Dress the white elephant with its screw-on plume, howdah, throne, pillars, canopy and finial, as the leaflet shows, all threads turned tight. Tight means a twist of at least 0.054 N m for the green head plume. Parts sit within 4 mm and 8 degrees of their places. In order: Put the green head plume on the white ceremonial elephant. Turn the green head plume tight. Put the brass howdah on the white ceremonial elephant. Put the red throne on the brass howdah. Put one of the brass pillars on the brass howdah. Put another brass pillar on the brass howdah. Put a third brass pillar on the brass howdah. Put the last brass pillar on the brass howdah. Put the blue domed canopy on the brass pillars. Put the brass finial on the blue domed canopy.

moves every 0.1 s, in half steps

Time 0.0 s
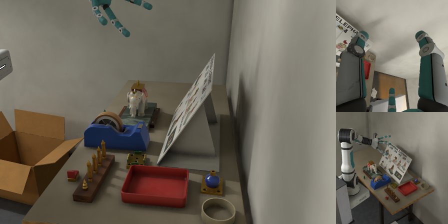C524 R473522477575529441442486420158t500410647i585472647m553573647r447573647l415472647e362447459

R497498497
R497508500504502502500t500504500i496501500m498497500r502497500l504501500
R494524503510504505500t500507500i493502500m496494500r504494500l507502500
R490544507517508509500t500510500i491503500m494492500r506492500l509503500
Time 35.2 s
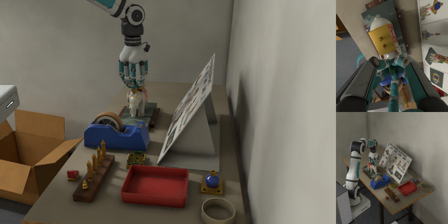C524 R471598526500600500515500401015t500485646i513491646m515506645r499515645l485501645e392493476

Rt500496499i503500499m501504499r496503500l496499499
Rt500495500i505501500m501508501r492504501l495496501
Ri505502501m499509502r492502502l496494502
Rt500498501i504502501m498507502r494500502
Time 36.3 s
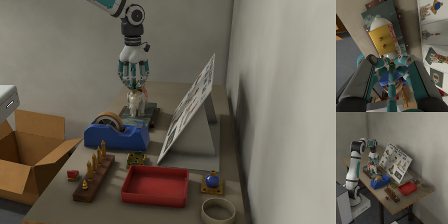C524 R471598526500600500515500401026t500479647i520493646m513516646r488517647l480494646e393493476

R497456494t500498500i502500500m501502500r499502500l498499500
R499444479501504499500t500494500i505499500m503505500r497504500l495498500
R503444456503508494500t500491500i508497500m504507500r495507500l492497500
R505456429506512489500t500490500i510497500m506509500r494509500l490497500
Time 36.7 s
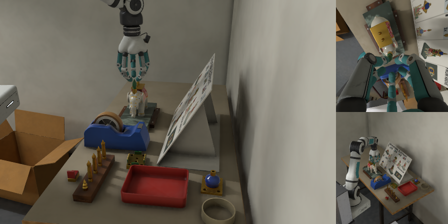C524 R471587522502600501512501401035t500474647i524492646m515520646r485520646l476492646e388489471

R506470410508516485500t500490500i511496500m506509500r493509500l489496500
R506486401509520480500t500489500i511496500m507510500r493509500l489496500
R508500400511520476500t500489500i511496500m507510500r493509500l489496500
R506510401509520478500t500490500i510497500m507509500r493509500l489497500
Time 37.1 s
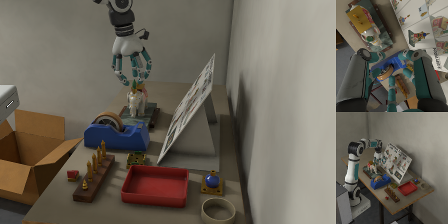C524 R473584501517598507499508400063t500460647i537488646m523532646r477531646l463488646e377481460

R506518401506520480500
R506528401503522486500
R507538403502522496500
R509548410498520507500
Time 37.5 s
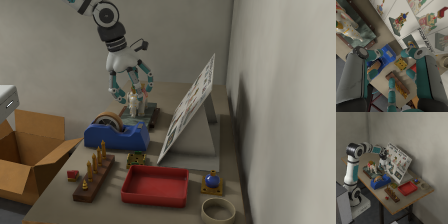C524 R476591479528596508484513402077t500454647i543486646m527537646r473537647l456486646e373480454

R510556417495518515500
R510564425494516522500
R508572435495514527500
R506580448498512524500
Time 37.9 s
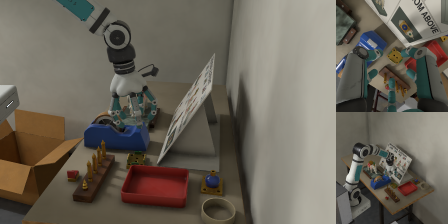C524 R477605463512599502470506405077t500454647i544486646m528538646r473537647l455486646e387485452

R504586458497510520500
R501578472497506514500
R500566486498504507500
R499550493500502503500
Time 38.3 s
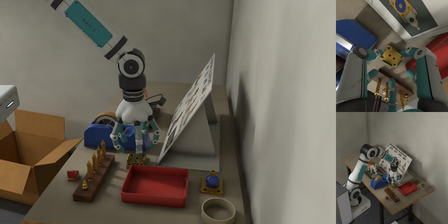C524 R478623456501600500464500407077t500454647i544486646m528538646r473537647l455486646e401493451

R499534496
R499520499
R497510500
hold
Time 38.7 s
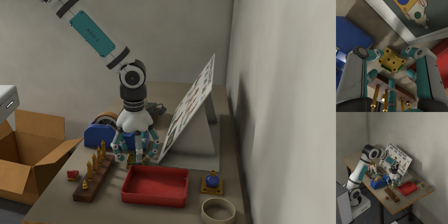C524 R478629456500600500464500407077t500454647i544486646m528538646r473537647l455486646e404496451

hold
hold
R501506501
R501514504
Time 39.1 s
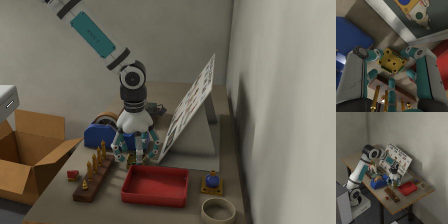C524 R478630457500600500464500407077t500454647i544486646m528538646r473537647l455486646e405496451

R500520503
R497520500
R497520497
R499516499500500500500t500502500i499500500m499500500r501499500l501500500
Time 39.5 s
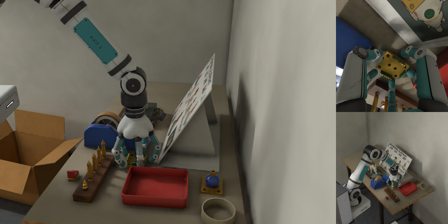C524 R478635457500600500464500407077t500454647i544486646m528537646r473537647l455486646e407498452

R499508499t500505500i496501500m497497500r503496500l504501500
R499504499t500509500i492502500m495494500r505493500l507502500
Rt500510500i490503500m494492500r506492500l510503500
Rt500500499i489504500m501501500r507491500l510503500
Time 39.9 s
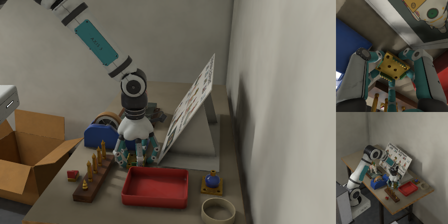C524 R478635457500600500464500407067t500459648i535488646m525535647r476533647l461488647e408499452

Rt500503499i495502500m499498499r501499499l501500500
Rt500507498i497501499m495493498r504495498l504501499
Rt500512497i492503496m491487496r507491496l509502497
Rt500514496i488504495m489484495r510487495l514504495
Ri489503495r510488495l513503495
Rm490485495r510490495l511502496
hold
Rr510491496
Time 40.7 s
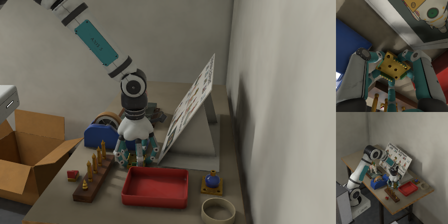C524 R478636457500600500464500407064t500460647i533489646m525535646r477530646l464489646e408499452

R499496499
R499478499
R497454500500502500500
R497428506500506500500
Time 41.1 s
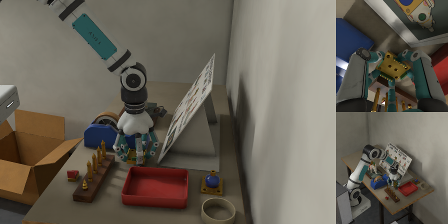C524 R478629457500600500463500407064t500460647i533489646m525535646r478530646l464489646e406497452

R497408514500506500500m490485495r510492496l511501497
R498396524500506500500
R496396534500508500500
R494402547
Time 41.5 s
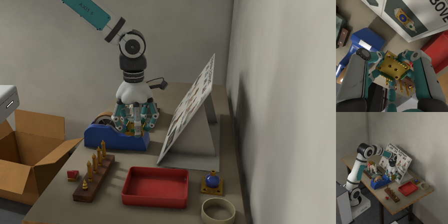C524 R478607464501600500458500409064t500460647i533489646m526534646r478530646l464489646e394489453

R495408559501504501500
R495414571501504501500r510492496l511500496
R493422578
R490434586
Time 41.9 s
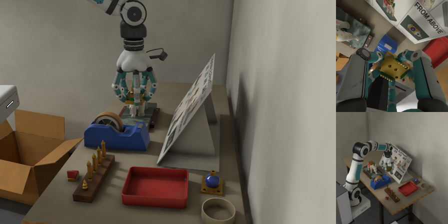C524 R477589480500600500456500410064t500460647i533489646m526534646r478530646l465489646e387485457

R490442592
R491452596
R492462600
R491472604i488504495r510493496l511499497
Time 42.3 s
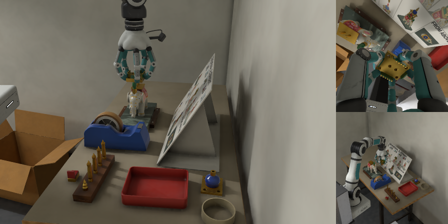C524 R475580503500600500456500410064t500460647i533489646m526534646r478530646l465489646e386486463

R489480606
R489492606500498500500
R489504606
R490520600503498500500
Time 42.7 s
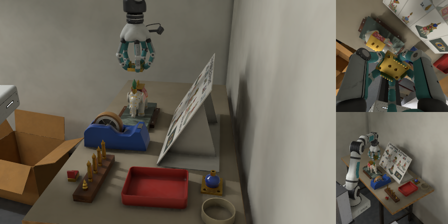C524 R473580527500600499457499410064t500460647i533489646m526534646r478530646l465489646e389490473

R490532592503496500500
R492544568501498499500
R494550544i487505495l511498497
R497542520
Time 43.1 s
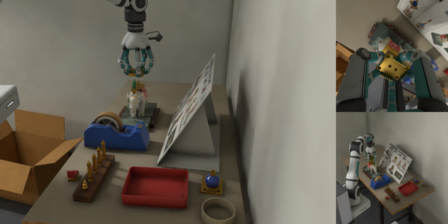C524 R472589541500600499458499409064t500460647i533489646m526534646r478530646l465489646e394496482

R497532506
R497518500
R499506499
R499500499t501513496m489486495r510494497l510498497
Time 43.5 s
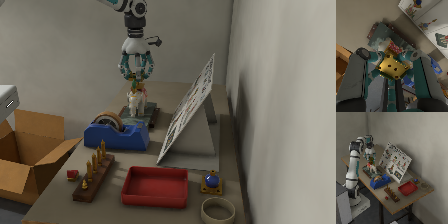C524 R472594542500600500458500409064t500460647i533489646m526534646r478530646l465489646e395498483

hold
R497496497500502500500
hold
hold
hold
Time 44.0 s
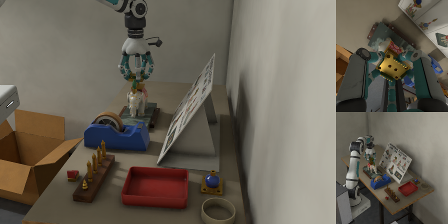C524 R472594542500600500458500409064t500460647i533489646m525535646r478530646l464488646e395498483

R500498497501500499500
R501500499
R499500499501498499500
R499502499
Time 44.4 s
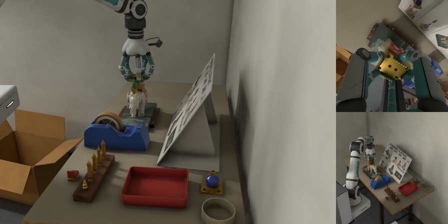C524 R472595542501600501458501409064t500460647i533489646m525535646r478530646l464488646e395498483

R499504499t501513496m489485494r511495496
R499506499
R497506497
R497506497
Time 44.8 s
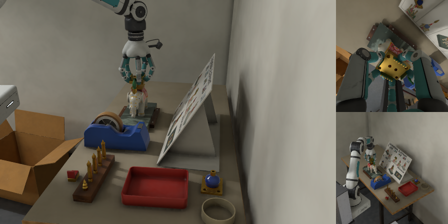C524 R472597542501600501458501409064t500460647i533489646m525534646r478531646l464488646e395498483

R497506497
R499508499
R499508499
R497506497
